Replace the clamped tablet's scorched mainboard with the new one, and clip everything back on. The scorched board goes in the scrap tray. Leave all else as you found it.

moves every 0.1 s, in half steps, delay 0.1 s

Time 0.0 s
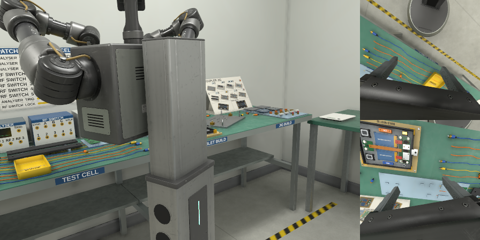C513 R461554629500600500443500418110e516459612 L417554525500600500443500418110e371463489

hold
R500496500 L500496500
R500484500e500484500 L500484500e500484500
R500468500e500466500 L500468500e500468500
R500454498e500456500 L500454498e500456498
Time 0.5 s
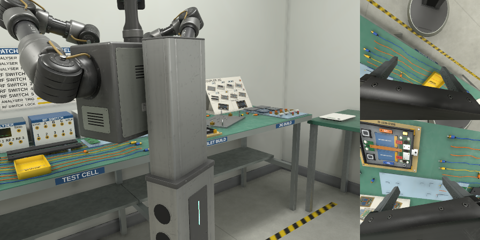C513 R461551630500600500443500418110e516458611 L417552525500600500443500418110e371462489

R500444498e503452496 L500446498e501450496
R500450498e500454498 L500450498e500452498
R500456500e500456500 L500456500e500456500
R500458500e500458500 L500458500e500458500
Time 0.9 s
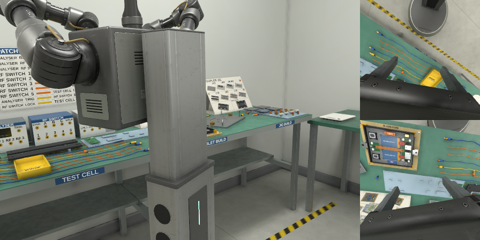C513 R461541629500600500443500418110e516448611 L418541524500600500443500418110e371452488

R500456500e500458500 L500458500e500458500
R500458500e500458500 L500458500e500458500
R500458498e500458500 L500458498e500458500
R500464498e497462504 L500466498e499462504
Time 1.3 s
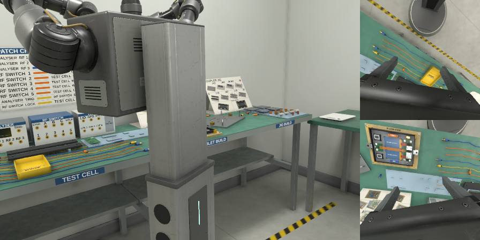C513 R461532629500600500443500418110e516439611 L418532525500600500443500418110e372443488

R498478500e497472506 L500478500e497474506
hold
hold
hold
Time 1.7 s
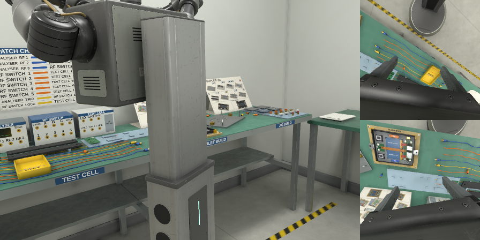C513 R461528629500600500443500418110e516433612 L418528525500600500443500418110e371437489

hold
hold
hold
R502500500
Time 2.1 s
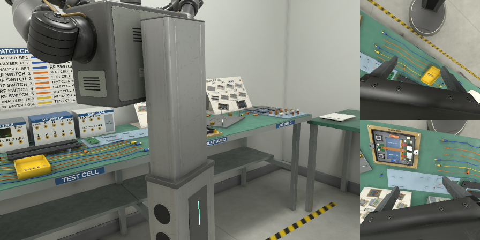C513 R461528629500600500443500418110e516433612 L418528524500600500443500418110e371438489

R506500503500496500500
R511500506500494502500
R515502508500492502500
R519504509502488502500
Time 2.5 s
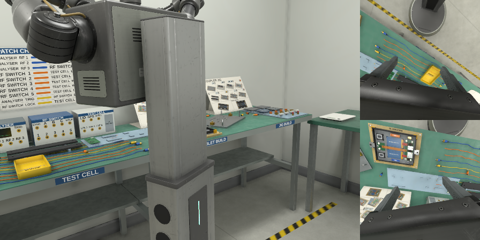C513 R463528630499600500445499416110e517434612 L417528525500600500443500418110e371437489

R522506512501484504500
R526508512499482504500
R528510515499480504500
R530512513501478504500
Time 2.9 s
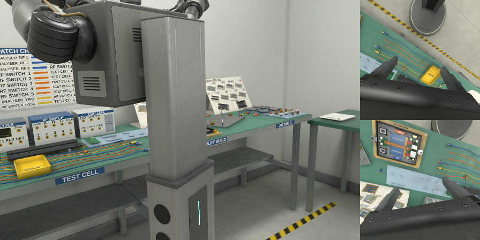C513 R468530633497600499456498410110e523436612 L418528525500600500443500418110e371437489

R533516511501474506500
R535520510499470506500
R537526510499468506500
R535532508501464508500
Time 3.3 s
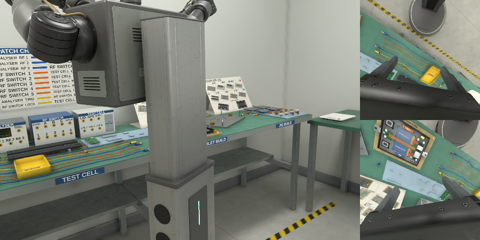C513 R475534635492600498475496403110e532442612 L418528525500600500443500418110e371437489

R532536503501460508500
R529540499501456508500
R525546496501454508500e538552504
R520550491500450510500e538562506
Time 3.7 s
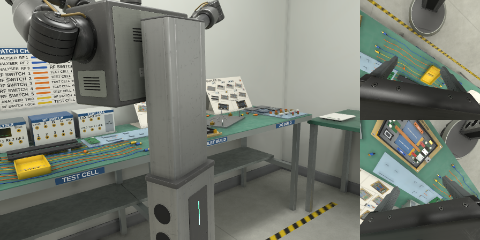C513 R482542636487599495506496400110e541450612 L418528525500600500443500418110e371437489

R514556486500446512500e534566505
R507558483502442512500e525564506
R498562477504438515500e519568507
R488564472504434515500e515574510
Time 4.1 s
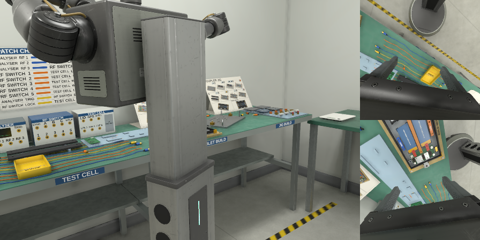C513 R484554633481597489546499411110e548464613 L418528525500600500443500418110e371438489

R481564467503432517500e506578511
R474564463505428517500e496574514
R464562460507424519500e485574516
R456560456509422522500
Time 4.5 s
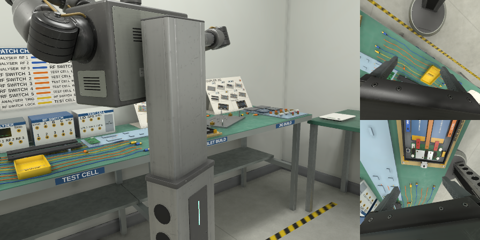C513 R479568626476595480583510446110e550480615 L418528525500600500443500418110e371437489

R451554454510420524500e471570516 Le500500500
R447550453511418522500e463566516
R441544452512414524500e452558519
R437542449514412525500e442552521
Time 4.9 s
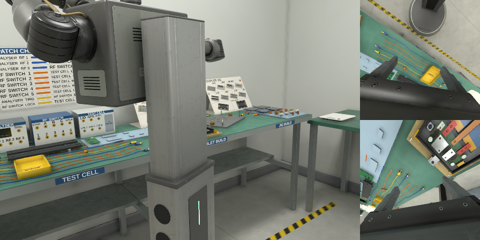C513 R469580616475593472596527503110e544495619 L418528525500600500443500418110e371437489

R439536452516412525500e440544519
R439530454516410527500e434542518
R440526456516410527500e430532517
R442520458518412525500e428522517
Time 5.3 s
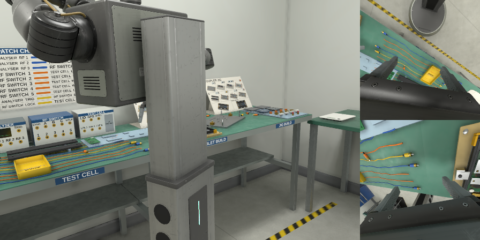C513 R455587606478591466567539563110e531505623 L418528525500600500443500418110e371437489

R444514460520410524500e424514516
R447512465519412523500e423508514
R450508472519414521500e423500512
R455506477519416519500e423494510
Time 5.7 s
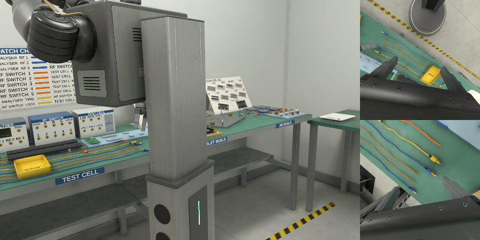C513 R444590598484593466506535594110e515509626 L418528525500600500443500418110e371437489

R458502481521418518500e426494506
R461500488520420515500e430486505
R465496490520422513500e433480503
R470494497518428511500e437474502
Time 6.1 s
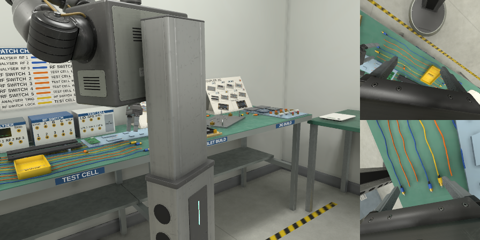C513 R435591595491596473446518582110e499507628 L418528525500600500443500418110e371437489

R474494500519432509500e441472501
R475492504517436507500e446476497
R477492506517438505500e448476496
R480492509515444505500e454474495
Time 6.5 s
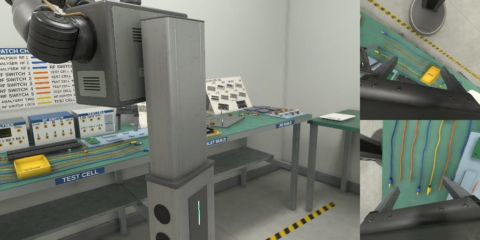C513 R429589595496598483412505548110e486502628 L418528525500600500443500418110e371437489

R482490509516450503500e460472496
R484488512514454502500e461472494
R486490512512460500500e466474495
R488490510512466500500e474476496
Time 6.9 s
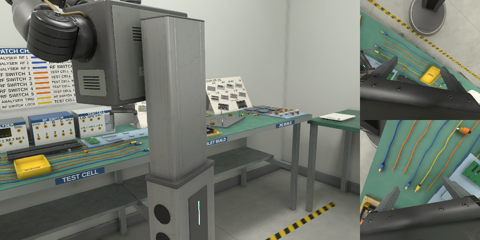C513 R425588597499600492401500513110e477496627 L418528525500600500443500418110e371437489

R492492509510472500500e477484494
R492492509508478499500e481488495
R495496507506484499500e485488495
R497498504504490501500
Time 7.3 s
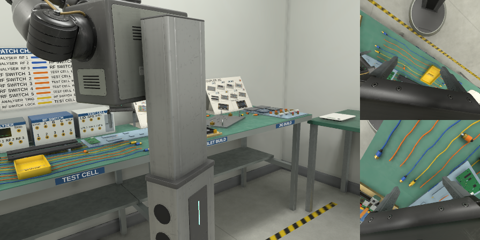C513 R424586599500600499400500493110e472492626 L418528525500600500443500418110e371437489

R496496501
R500500500
hold
hold
L495512503500492500500
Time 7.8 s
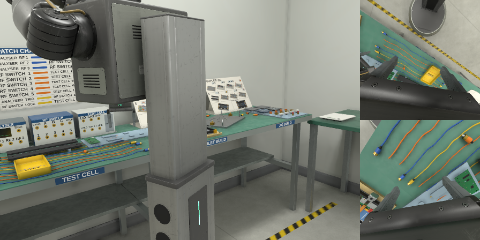C513 R423586600500600500400500490110e471491626 L418528525500600500443500418110e371437490

L493526507500480500500
L490544513500468500500
L487560518500458500500
L482578523502444500500
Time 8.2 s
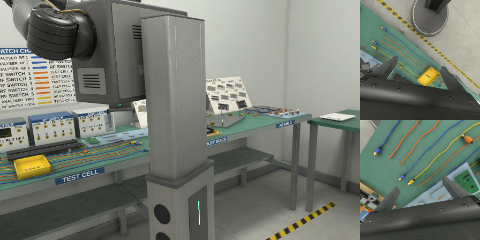C513 R423586600500600500400500490110e472491626 L416533526500600500454500411110e370441492

L479590527502434500500
L477602531500428500500
L475610532500422500500
L473610532502420500500
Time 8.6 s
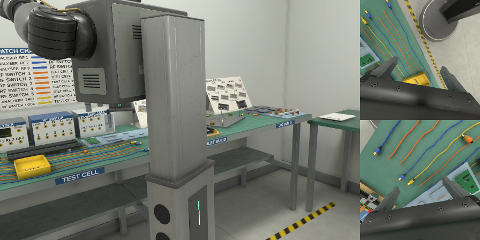C513 R423586600499600500400500491110e472491626 L412552532500600500499500400110e368457499

L475610532502420500500
L475604532502426500500
L477594529502434502500
L482580523502442502500
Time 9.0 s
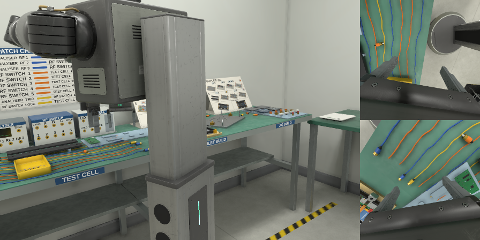C513 R423586600500600500400500491110e472491626 L407575539500600500554499416110e367478503

L487564520502452500500
L490544515502466500500
L492530509502478500500
L495516503
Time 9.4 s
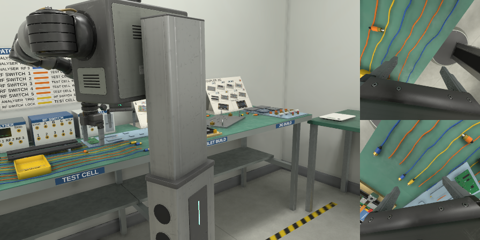C513 R423586600500600500400500491110e472491626 L403590543500600500580500440110e368491504

hold
L500500500500500500500
hold
hold
B500500497
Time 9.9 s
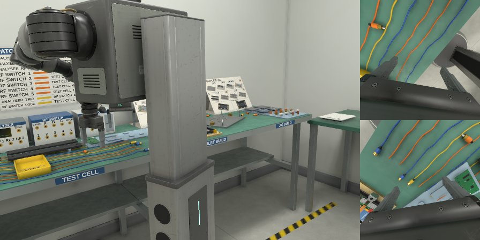C513 R423586600500600500400500491110e472491626 L403592544500600500583500444110e368493504

B500500492
B500500485
B500500478
B500500472
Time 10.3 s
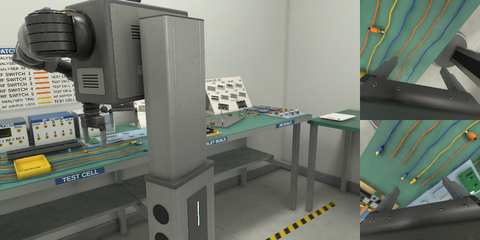C513 R427586601500600500400500494110e475491626 L405592546500600500581500441110e369493506

R504500500 B500500467
L502498500 B500500461
B500500455
B500500450
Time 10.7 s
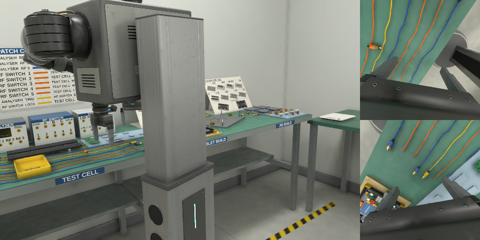C513 R441586606500600500400500504110e490491626 L413592553500600500574500433110e373493516

B500500446
B500500441
L500500500 B500500436
R502498500 B500500432
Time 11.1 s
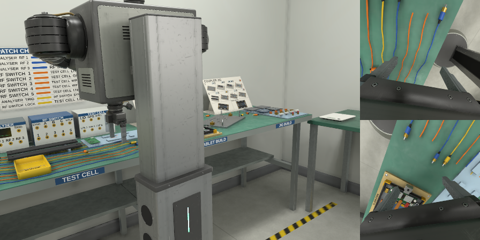C513 R464586610500600500402500521110e515491621 L428592563500600500562500421110e381493533

L502500500 B500500429
L502500500 B500500425
B500500422
B500500420
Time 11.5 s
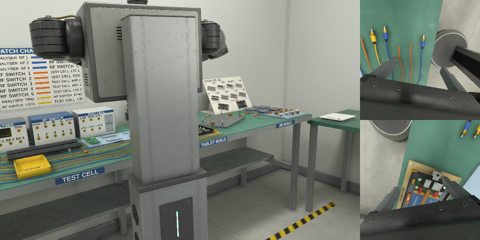C513 R495586609500600500409500542110e546491610 L449592571500600500543500410110e396493551

B500500418
B500500416
R502500499 B500500415
B500500415
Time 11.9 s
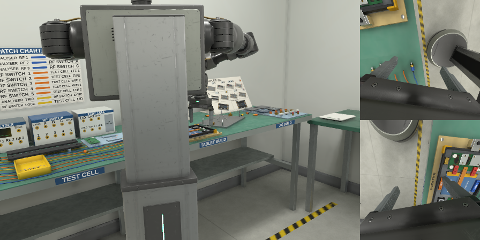C513 R528586601500600500422500563110e577491589 L474592575500600500520500402110e418493569

B500500414
B500500413
B500500414
B500500416
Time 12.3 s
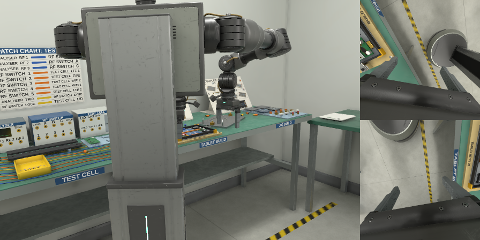C513 R560586583500600500441500581110e604491559 L501592572500600500494500400110e445493580

B500500418
B500500418
B500500422
B500500424
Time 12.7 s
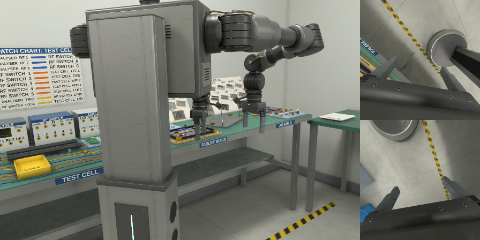C513 R584586559500600500462500593110e622491525 L525592563500600500470500405110e473493585

B500500428
B500500432
R497500501 B500500435
B500500440
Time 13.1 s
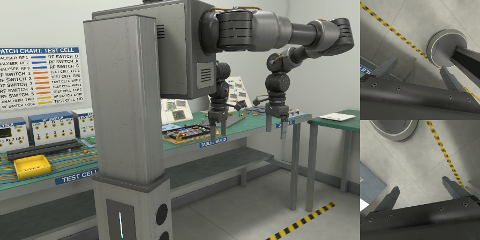C513 R601586534500600501483499599110e630491492 L543592551500600500450500413110e498493583

B500500444
B500500449
R498498502 B500500455
B500500460
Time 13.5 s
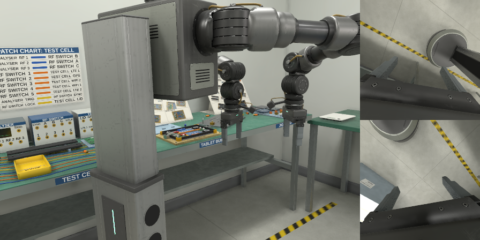C513 R609586514500600501499499600110e631491466 L555592539500600500437500423110e516493578

L498500502 B500500465
B500500471
B500500478
R500500502 B500500484
